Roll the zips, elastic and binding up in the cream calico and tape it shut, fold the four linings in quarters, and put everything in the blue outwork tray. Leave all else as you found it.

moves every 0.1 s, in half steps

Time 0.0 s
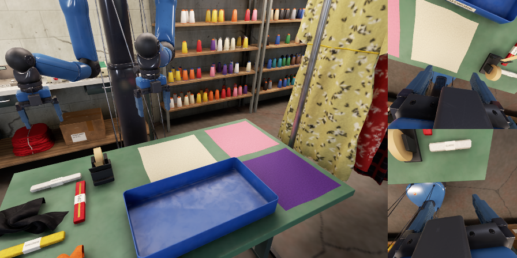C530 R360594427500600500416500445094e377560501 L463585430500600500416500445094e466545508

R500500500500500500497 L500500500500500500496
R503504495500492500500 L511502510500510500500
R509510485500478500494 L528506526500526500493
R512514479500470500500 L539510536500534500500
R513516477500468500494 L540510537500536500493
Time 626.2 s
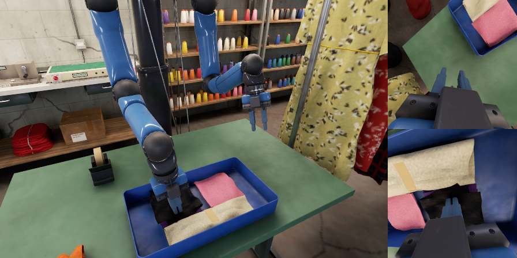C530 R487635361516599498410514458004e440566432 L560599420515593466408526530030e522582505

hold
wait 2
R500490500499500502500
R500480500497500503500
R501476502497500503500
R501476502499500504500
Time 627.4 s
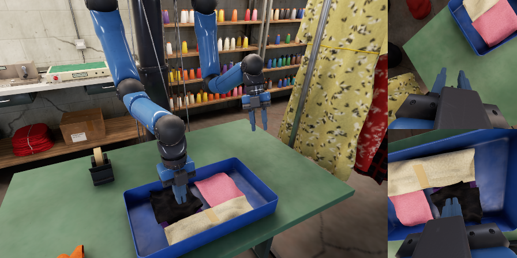C530 R491624361507600494409504458004e444566433 L560599420516593466408526530030e522582505

R533470502498500508500
R520482502
hold
hold
hold
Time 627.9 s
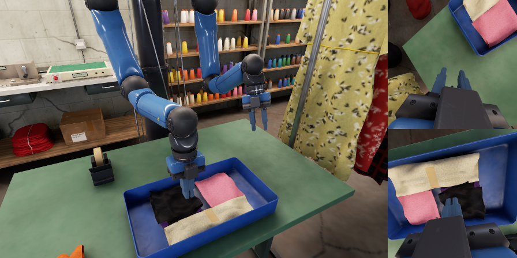C530 R495620362504600492409500458004e448563432 L560599421515593466408526530030e522582505

hold
R491506495490500497500
R485514489481500492500
R483518488478500491500
R485516489478500489500
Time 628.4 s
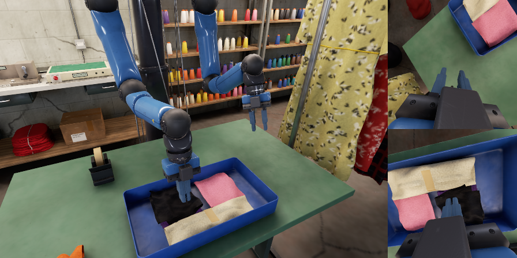C530 R493623360508598481409500458004e443568437 L560599420515593466408526530030e522582505

R488518490480500490500
R491520489480500492500
R493524489483500493500
R495526490487500494500
R497524489489500495500
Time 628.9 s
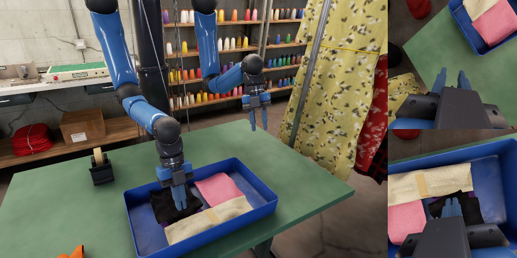C530 R490629357516593466409500458004e438574444 L560599421515593466408526530030e522582505

R497520489491500495500
R497516491
R494512492498500499500
R492506493
R487502496
